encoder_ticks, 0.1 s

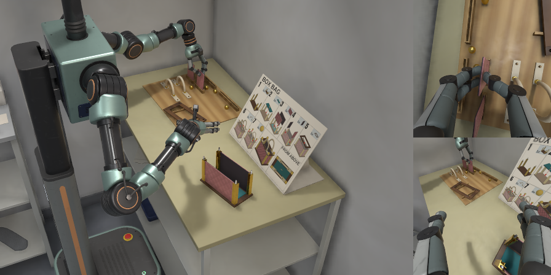R joints -21 46 137 70 -48 60, 412 -152 216, 50 71 -50, 82 -58 0, 126, tips 0 -75 146, 12 74 147, -12 74 147. L joints 49 21 42 34 -88 -9, 666 366 102, 18 -32 -93, -98 -13 -15, 0, tips 0 8 145, 12 -8 147, -12 -8 146. Torso joints 804. Base. Camera -174 -1407 1251, 35 70 -62, 90 -44 1
1807,2569,3603,2840,1502,2734,126,0,-75,146,12,74,147,-12,74,147,2610,2284,2528,2439,1048,1944,0,0,8,145,12,-8,147,-12,-8,146,804,0,0,2048

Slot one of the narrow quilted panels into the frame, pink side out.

1807,2569,3603,2841,1502,2733,126,0,-75,146,12,74,147,-12,74,147,2611,2286,2550,2440,1028,1956,0,0,-1,142,12,0,144,-12,-3,144,804,0,0,2048
